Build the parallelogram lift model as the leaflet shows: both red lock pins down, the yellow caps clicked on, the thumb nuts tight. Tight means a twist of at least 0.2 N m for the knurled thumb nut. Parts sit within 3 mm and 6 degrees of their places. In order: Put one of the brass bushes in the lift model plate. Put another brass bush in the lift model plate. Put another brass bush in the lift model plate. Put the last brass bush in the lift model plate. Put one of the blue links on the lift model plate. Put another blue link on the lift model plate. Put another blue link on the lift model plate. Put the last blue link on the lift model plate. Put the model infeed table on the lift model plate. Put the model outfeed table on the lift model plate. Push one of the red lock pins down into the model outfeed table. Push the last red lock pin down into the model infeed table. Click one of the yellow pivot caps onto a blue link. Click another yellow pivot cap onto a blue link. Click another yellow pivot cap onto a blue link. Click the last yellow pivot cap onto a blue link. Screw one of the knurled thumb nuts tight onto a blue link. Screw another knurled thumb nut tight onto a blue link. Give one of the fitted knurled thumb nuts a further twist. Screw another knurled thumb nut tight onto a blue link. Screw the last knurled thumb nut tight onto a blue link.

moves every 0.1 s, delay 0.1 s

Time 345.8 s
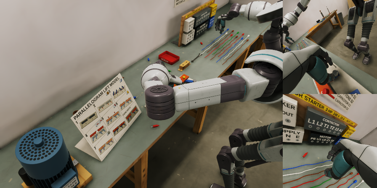C542 R675735723501600500482500598038t521528654i534587654m509587654e769661625 L551750523500600500409500458031t521468653i534416654m509416654e518659411

L500513499
L500517499
L500516500
L501515500
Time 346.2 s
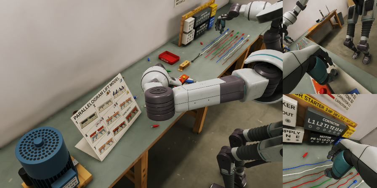C542 R675735723501600500482500598038t521528654i534587654m509587654e769661625 L551755522500600500409500458031t521468653i534416654m509416654e518661411

L500513500500500501500
L500509500
L500506500
hold
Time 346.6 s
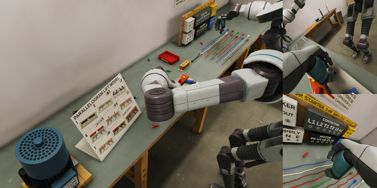C542 R675735723501600500482500598038t521528654i534587654m509587654e769661625 L551760522499600500409500458031t521468653i534416654m509416654e517664412

hold
hold
L507500503e499498505
L513501506e497496509
L510501510e497499511
